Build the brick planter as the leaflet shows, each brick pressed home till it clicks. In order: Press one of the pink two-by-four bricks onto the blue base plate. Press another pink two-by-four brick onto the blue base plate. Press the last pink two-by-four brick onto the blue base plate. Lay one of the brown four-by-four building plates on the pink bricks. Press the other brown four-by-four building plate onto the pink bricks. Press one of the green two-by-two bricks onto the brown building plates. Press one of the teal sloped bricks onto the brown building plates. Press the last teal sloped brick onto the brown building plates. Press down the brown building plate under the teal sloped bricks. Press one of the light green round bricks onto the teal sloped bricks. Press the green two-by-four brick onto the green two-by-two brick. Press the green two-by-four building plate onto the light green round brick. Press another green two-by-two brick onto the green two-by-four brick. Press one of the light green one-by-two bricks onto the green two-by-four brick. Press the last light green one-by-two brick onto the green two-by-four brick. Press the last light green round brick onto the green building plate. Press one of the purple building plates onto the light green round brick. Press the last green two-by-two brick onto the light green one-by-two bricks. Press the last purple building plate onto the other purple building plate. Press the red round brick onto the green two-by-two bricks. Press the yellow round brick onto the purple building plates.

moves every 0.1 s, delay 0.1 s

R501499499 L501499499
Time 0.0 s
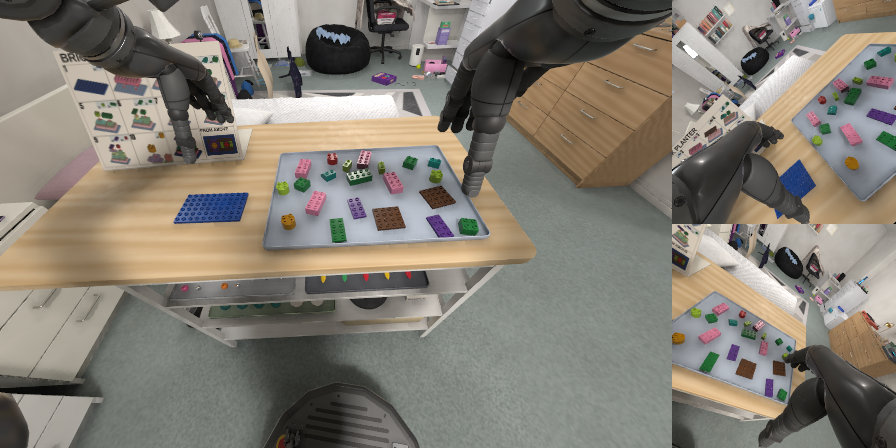C551 R533536305500600500511500599096t515488623i521606624m504606625r487607622l472604602e605506262 L448544331500600500489500401096t515512623i521394624m504394625r487393622l472396602e383534276 E508538

Rm500498500
Ri498500500m500481499r500489501l500498501
Ri496500500m500456485r500458494l502476507
Ri495500500m502444462r502436467l506446496
Ri496500500m502457456r503447447l507438468
Rm502480467r502475452l504460454
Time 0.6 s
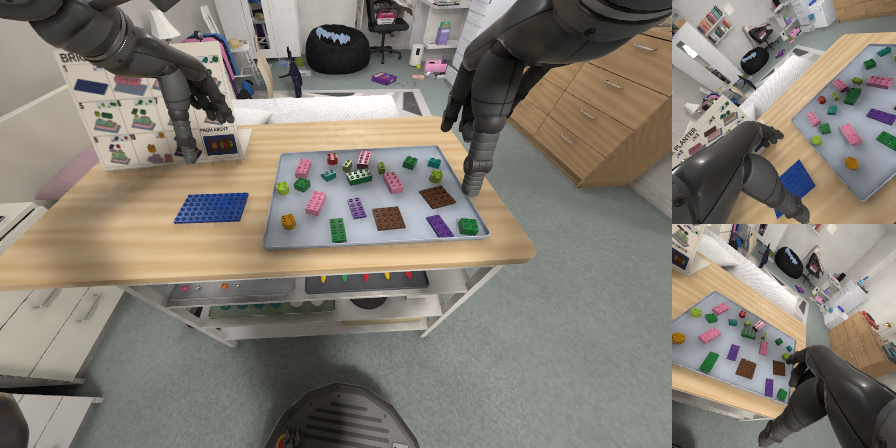C551 R533536305500600500511500599077t515488623i517605624m505554601r488552605l476565606e605506262 L448544331500600500489500401096t515512623i521394624m504394625r487393622l472396602e383534276 E508538

Rm501495486
Rm500499493l501500485
Rm500500495r500500498l501500497
Rl501500498 B501501504
B502505515
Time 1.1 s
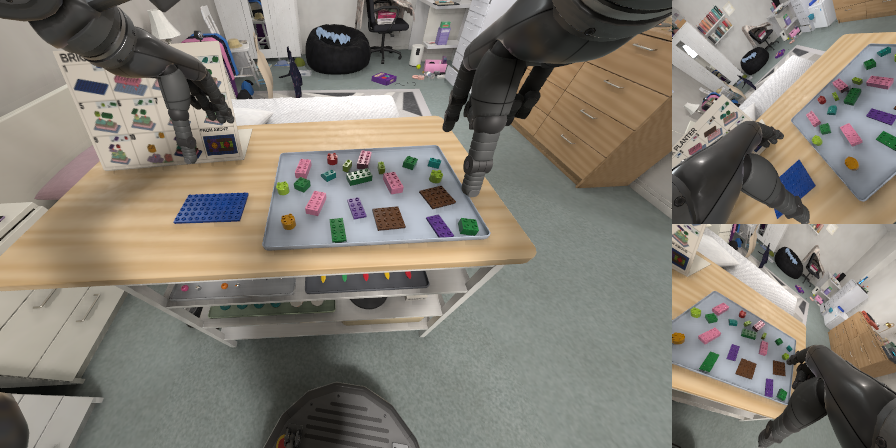C551 R533536305500600500511500599072t515488623i515605624m506543575r490540567l479539563e605506262 L448544331500600500489500401096t515512623i521394624m504394625r487393622l472396602e383534276 E508538

Rl500500498 B504510529
Rl500500498 B505515544
B506519556
B508522566
B509524572
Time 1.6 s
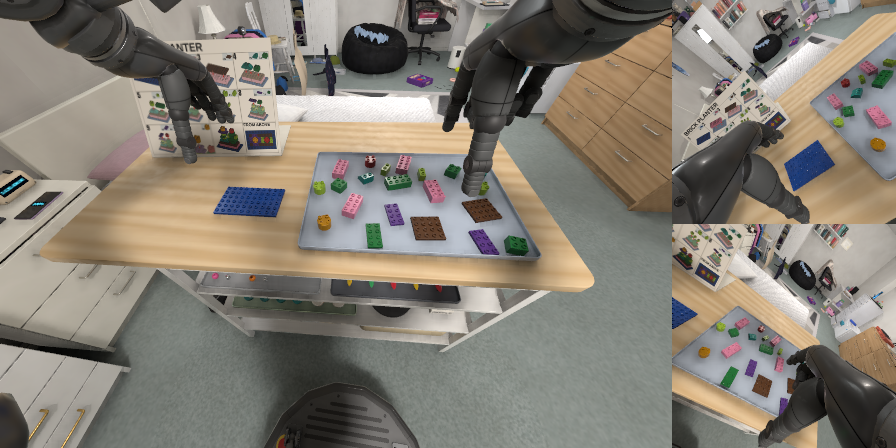C551 R533536305500600500511500599072t515488623i515605624m506543574r490540567l478539560e607506258 L448544331500600500489500401096t515512623i521394624m504394625r487393622l472396602e386534278 E508538

B508525574
B508526575
B508524571
L500498498 B508521564
B506518555
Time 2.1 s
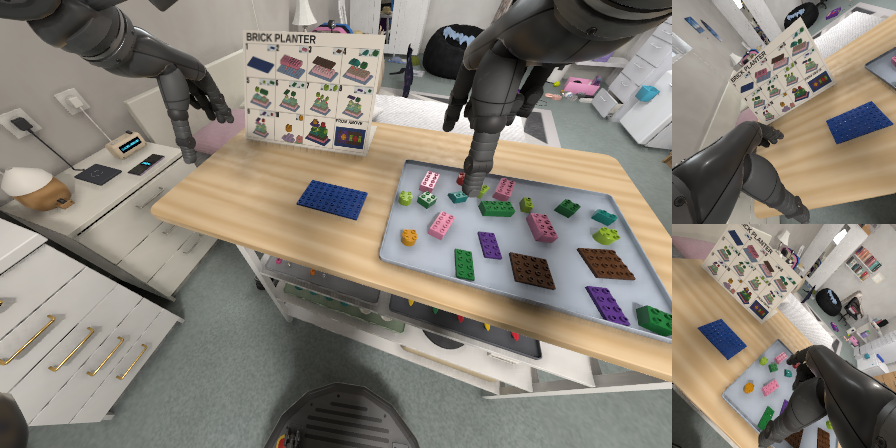C551 R533536305500600500511500599072t515488623i515605624m506543574r490540567l478539560e608506258 L448544331500600500489500401096t515512623i521394624m504394625r487393622l472396602e387534278 E508538

B505514543
R502499498 B503510529
B502505514
hold
hold
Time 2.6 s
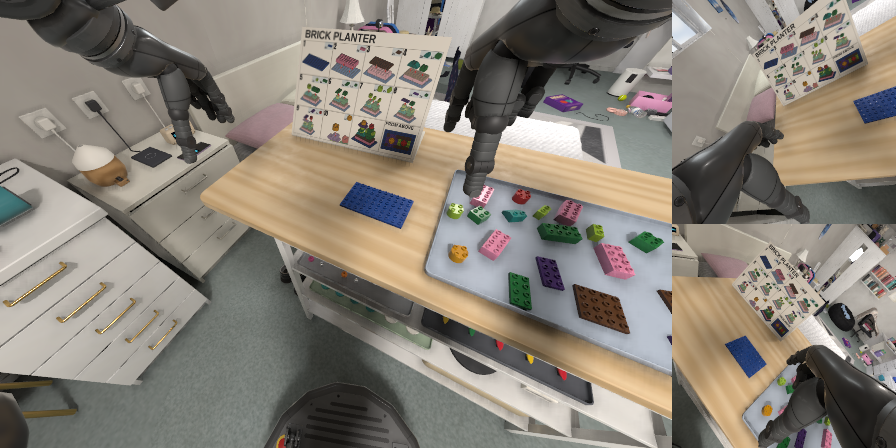C551 R533536305500600500511500599072t515488623i515605624m506543574r490540567l478539560e606506261 L448544331501600500489500401096t515512623i521394624m504394625r487393622l472396602e384534276 E508538

hold
hold
hold
hold
hold
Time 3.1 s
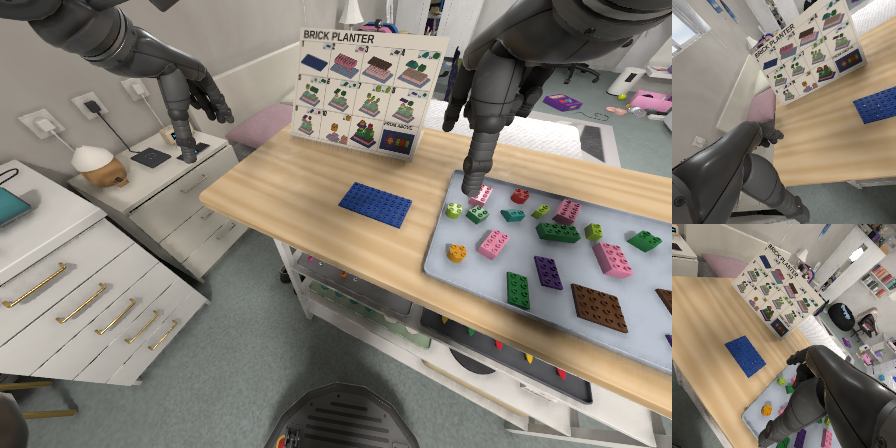C551 R533536305500600500511500599072t515488623i515605624m506543574r490540567l478539560e605506262 L448544331500600500489500401096t515512623i521394624m504394625r487393622l472396602e383534276 E508538

hold
R501493497e499508510 L501493498e504506506
R500485496501500500500e496513520 L501484497501500500500e510509512
R500479497e493514524 L501477497e514508514
R500481499e490512521 L501480498e516506512
R501488501e490517521 L500489500e516511513
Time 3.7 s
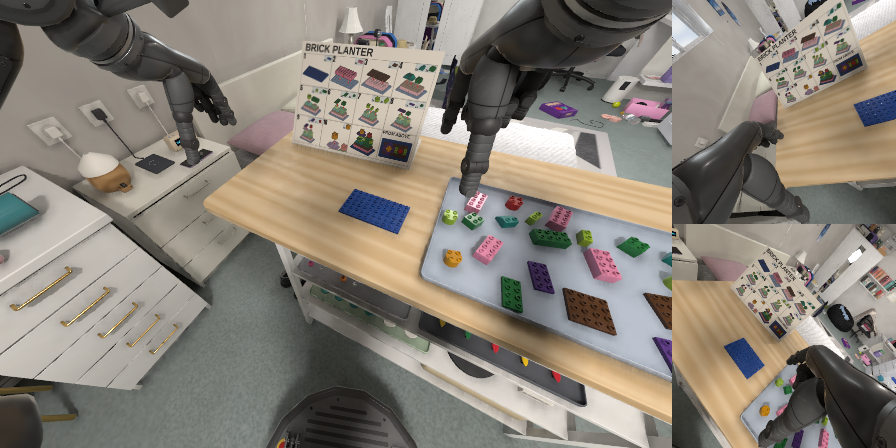C550 R533536307500600501511499599072t515488623i515605624m506543574r490540567l478539560e604515270 L448545334501600501489501401096t515512623i521394624m504394625r487393622l472396602e387541283 E508538

R501497502499500500500e491520518 L501498502499500500500e514514512
Re494515511 Le509511508
hold
hold
hold
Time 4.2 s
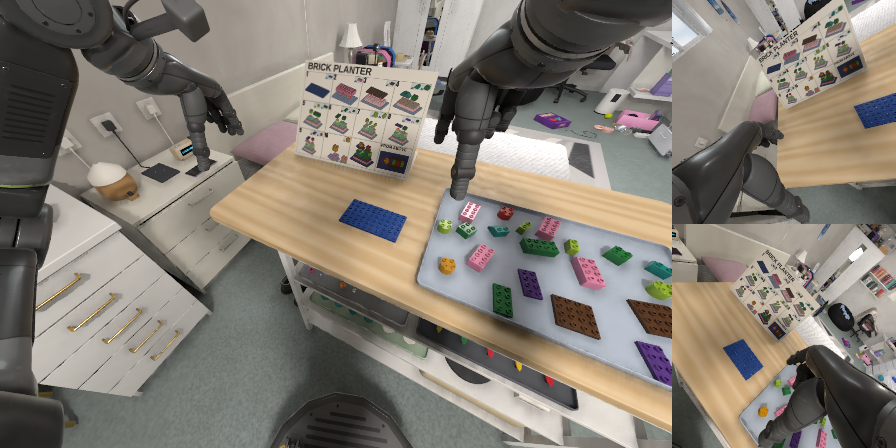C548 R533539311500600500511500599072t515488623i515605624m506543574r490540567l478539560e601526279 L449547338501600500489500401096t515512623i521394624m504394625r487393622l472396602e392551290 E508538

E499500
E486502
E461505
R501499499 E435508
E425509
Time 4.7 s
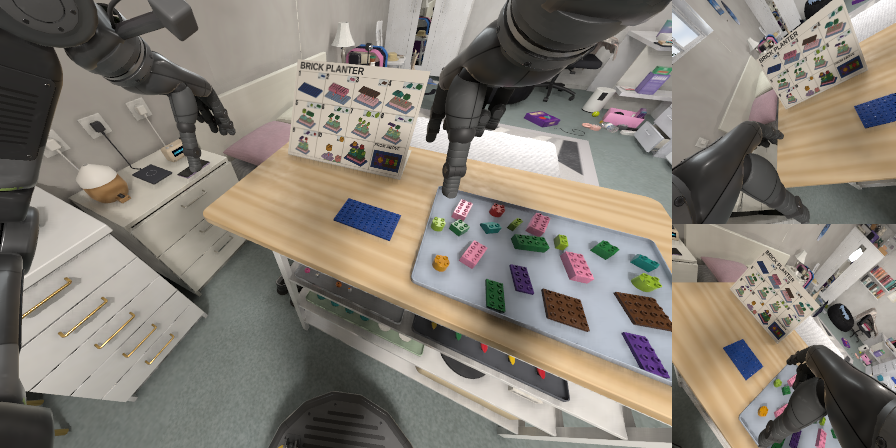C549 R529538312500600500506500600072t515488623i515605624m506543574r490540567l478539560e598526285 L443547335501600500494500400096t515512623i521394624m504394625r487393622l472396602e389551285 E505538

E439508
hold
hold
hold
hold
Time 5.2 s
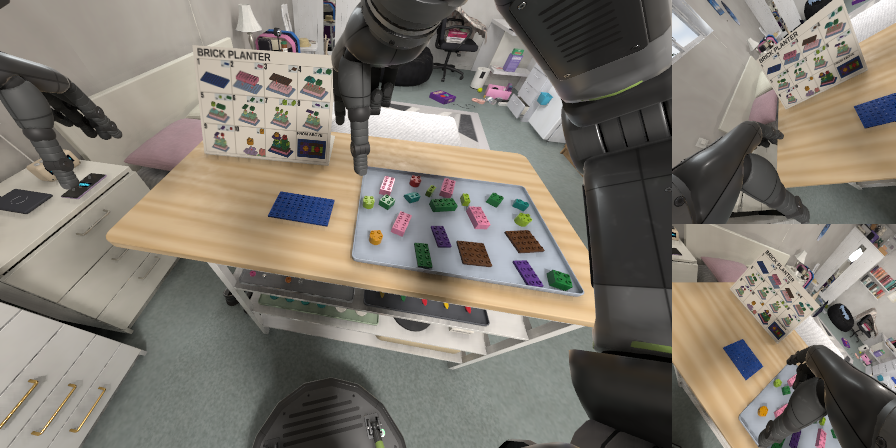C550 R505538317500600500479500598072t515488623i515605624m506543574r490540567l478539560e579525309 L416546315501600500521500402096t515512623i521394624m504394625r487393622l472396602e377550252 E489540

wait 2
R502499500i500497501
R506501507500502500500t500506501i500489501e508497496
R511505516500504501500t500511501i500484501e517497493
R518514527501506501500t500512501i500486500e528496488
R522523534501508502500t500513500i500488500e531498486
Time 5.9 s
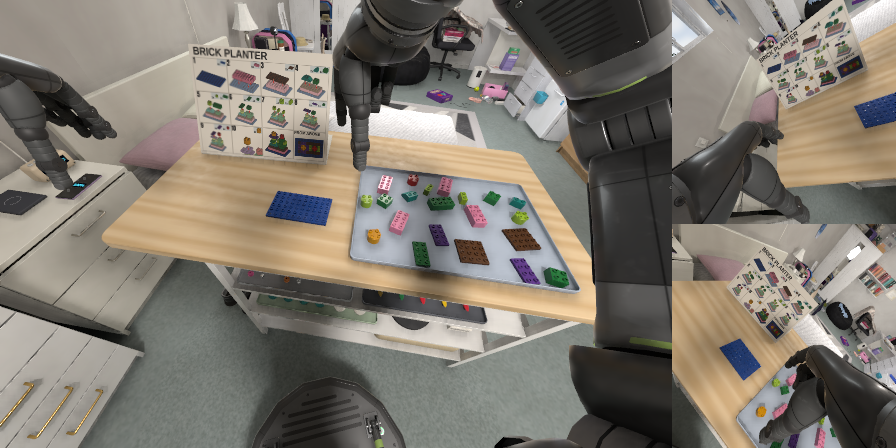C551 R506538320500600500481500598061t515493624i515595625m506543574r490540567l478539560e581524308 L416546315501600500522500402096t515512623i521394624m504394625r487393622l472396602e377550251 E489540

R525529537501509502500t500513500i500487500e530507489
R525533538501510502500t500513500i500494500
R525535539501510502500t500511500i500495500
R524535538501509502500t500505500i500495500r500500499l501500499
R524534536501509502500t501514499i501483498m500500498r500500497l501500498
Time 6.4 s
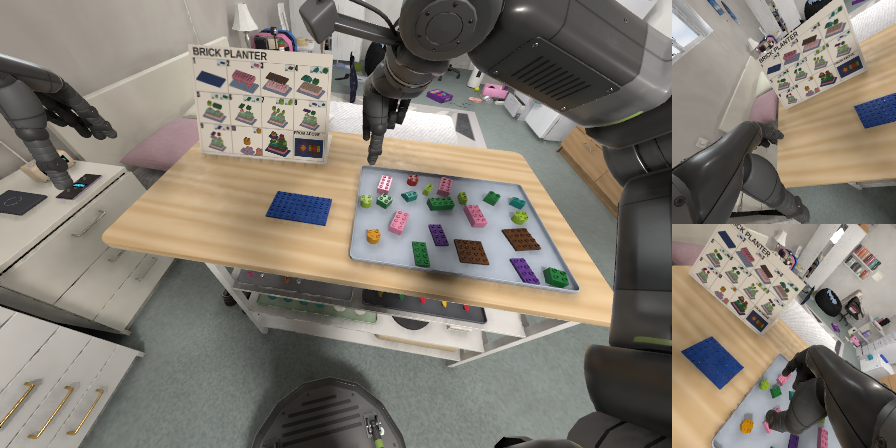C551 R517553339497600501496499600035t515512624i515580625m506543574r490540567l478539560e594529305 L416546315501600500522500402096t515512623i521394624m504394625r487393622l472396602e377550251 E489540

R524535536501509502500t500501500i500499500m500500501r500501500l501500500
R523535536501510502500t500509499i500493499m500500499r500501500l500500499
R523536536500510502500t499496500i499508501m500500501r500500501l500500501
R522537535500510502500
R522537535501509502500m500500501
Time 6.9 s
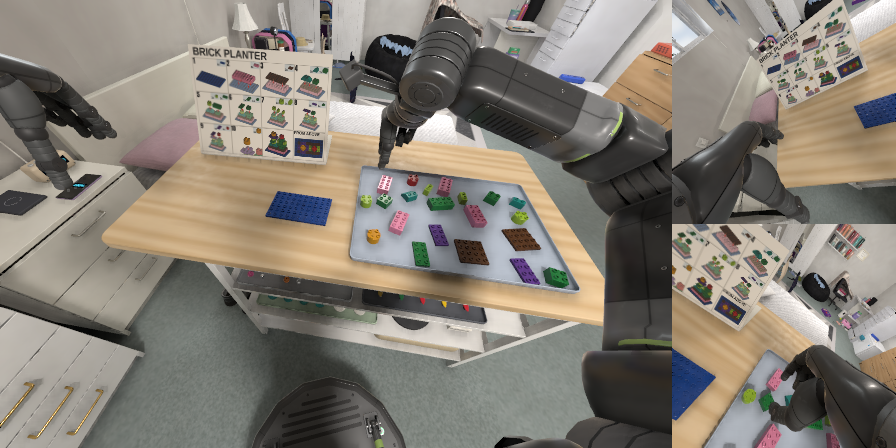C551 R527571358494600501512499599021t515521624i516571625m506543573r490540566l479539559e600541304 L416546315501600500522500402096t515512623i521394624m504394625r487393622l472396602e377550251 E489540

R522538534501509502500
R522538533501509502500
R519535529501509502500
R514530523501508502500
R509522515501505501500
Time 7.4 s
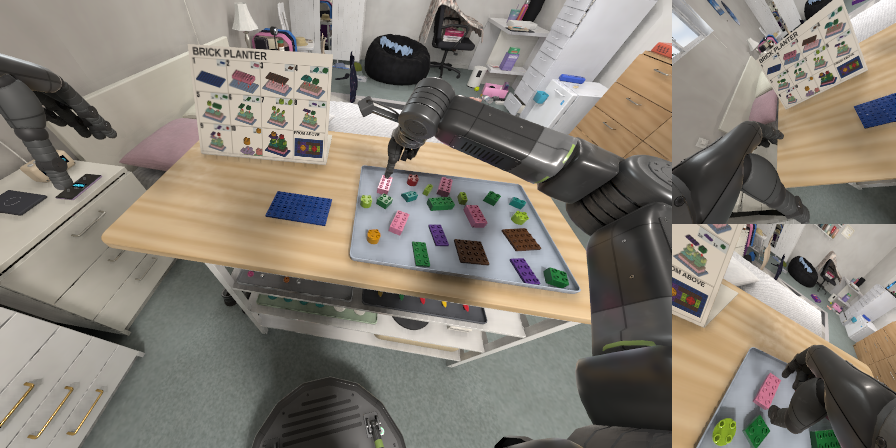C551 R537590375491600503527500596028t515517624i515577625m506543574r490540566l479539560e601550304 L416546315501600500522500402096t515512623i521394624m504394625r487393622l472396602e377550251 E489540

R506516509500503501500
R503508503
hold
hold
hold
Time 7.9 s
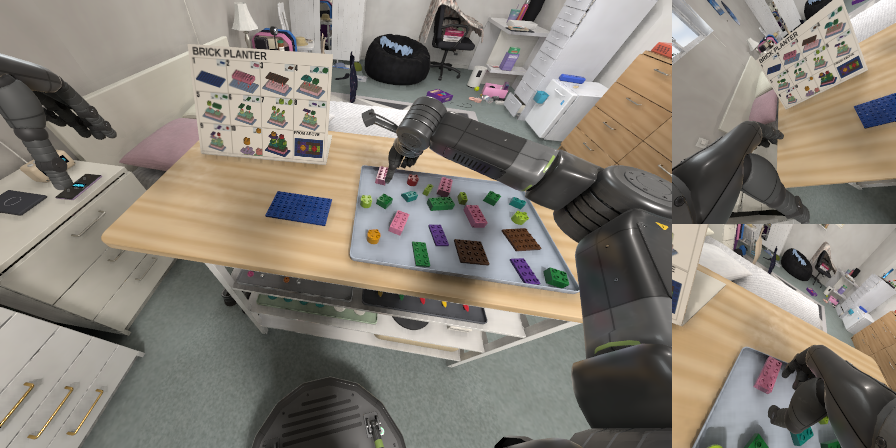C551 R540598380490599503532501595028t515517624i515577625m506543574r490540566l479539560e600554305 L416546315501600500522500402096t515512623i521394624m504394625r487393622l472396602e377550251 E489540

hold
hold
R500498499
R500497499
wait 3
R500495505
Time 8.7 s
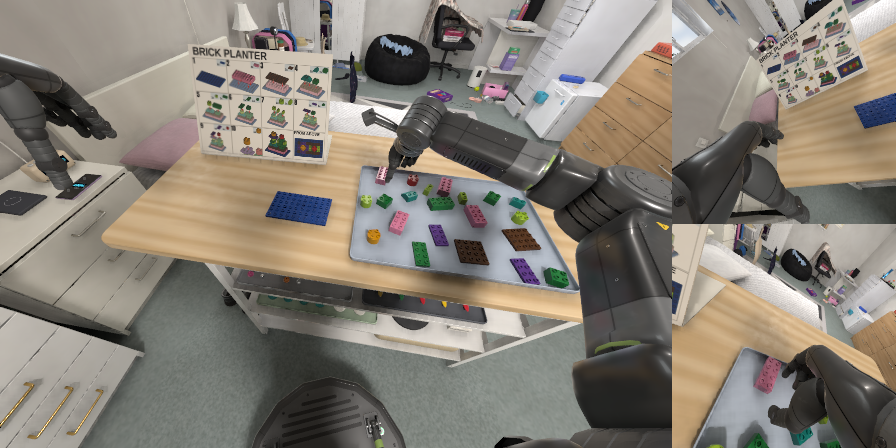C551 R540597380490599503532500595028t515517624i515577625m506543574r490540566l479539560e600554305 L416546315501600500522500402096t515512623i521394624m504394625r487393622l472396602e377550251 E489540

R499492512500499500500
R498493520501498500500e487495508
R498498523501498500500e485496509
R499502520501498500500
R499505513
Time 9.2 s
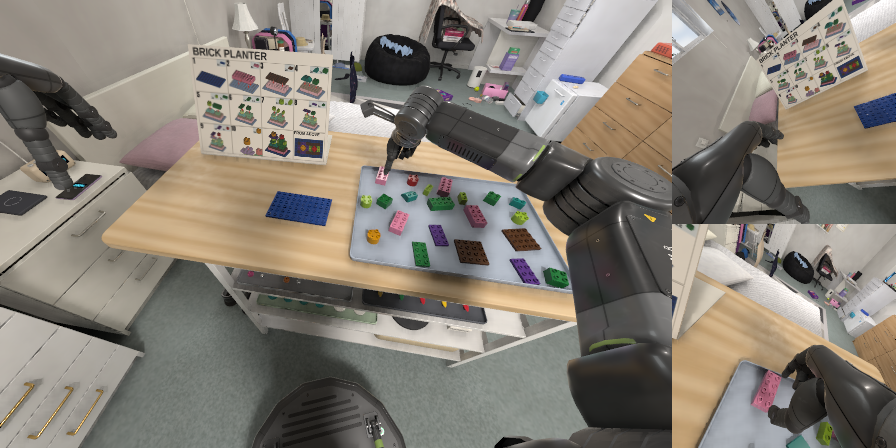C551 R539596388490599503530500595029t515517624i515577625m506543574r490540566l479539560e596552307 L416546315501600500522500402096t515512623i521394624m504394625r487393622l472396602e377550251 E489540

R500504505500499500500
hold
hold
hold
hold
R499503499 L500499499
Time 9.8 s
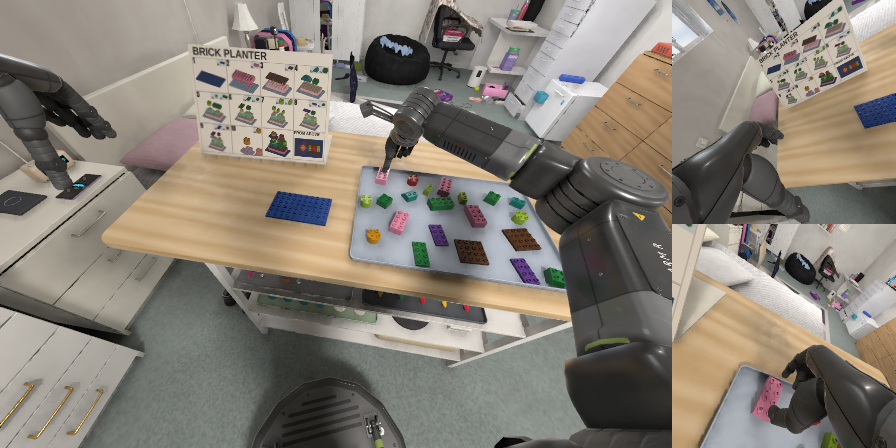C551 R539597390490599503529500596029t515517624i515577625m506543574r490540566l479539560e593553308 L416546315501600500522500402096t515512623i521394624m504394625r487393622l472396602e377550251 E489540

R498508499
R498510499
R499510499
R500508499
R500506499
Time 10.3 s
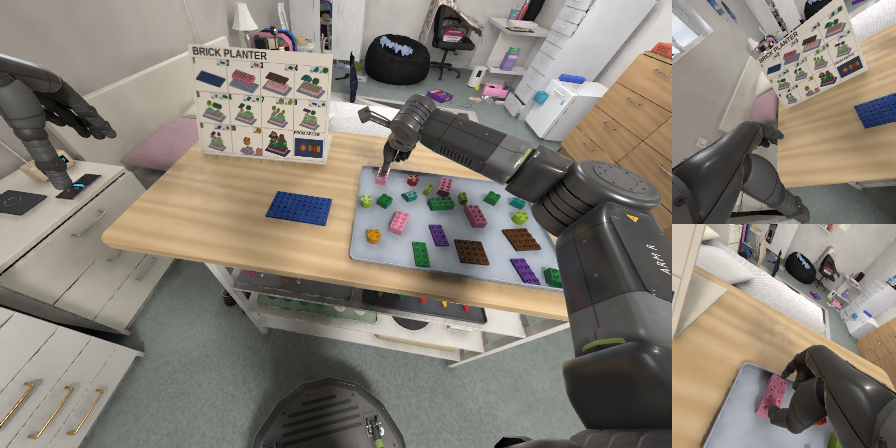C551 R538601390490599503529500596029t515517624i515577625m506543574r490540566l479539560e593554308 L416546315501600500522500402096t515512623i521394624m504394625r487393622l472396602e377550251 E489540

R500502499
hold
Rt501503500i500497500
Rt500505500i500495500
hold
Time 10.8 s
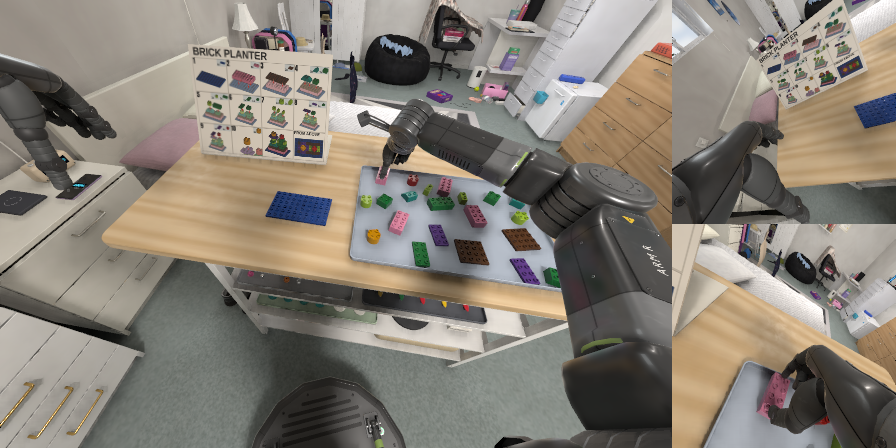C551 R538602390490599503529500596028t515517624i515576625m506543574r490540566l479539560e593555309 L416546315501600500522500402096t515512623i521394624m504394625r487393622l472396602e377550251 E489540

Ri500495500
Ri499500500
Ri500500499
Rt500502500i500497499
Rt501507499i501491499m500500498r500500499l500500499
Rt501509499i501490499m500500497r500500497l501500497
Rt501510499i501490499m500500497
Rt501511498i501490498m500500497r500500497
